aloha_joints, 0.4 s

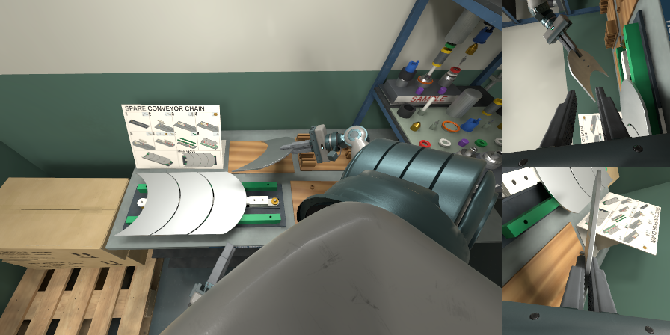R joints -23 25 45 105 -94 73 47, 417 -524 205, 75 43 -51, 59 -7 80, 6. L joints 15 30 -93 105 68 28 39, 282 -125 162, 39 -92 3, 1 -2 -100, 30. Torso joints 896. Base. Head -43 54. Camera 105 -52 851, 43 -40 -81, -68 -73 0
[0.259, 0.531, -1.627, 1.833, 1.178, 0.487, 0.679, 0.24, -0.393, 0.441, 0.779, 1.824, -1.638, 1.270, 0.818, 0.05, 0.896, 0.000, 0.000, 0.000, -0.750, 0.948]

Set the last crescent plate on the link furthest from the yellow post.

[0.259, 0.531, -1.627, 1.833, 1.178, 0.487, 0.678, 0.24, -0.416, 0.289, 0.776, 1.718, -1.368, 1.369, 0.296, 0.00, 0.896, 0.000, 0.000, 0.000, -0.750, 0.948]
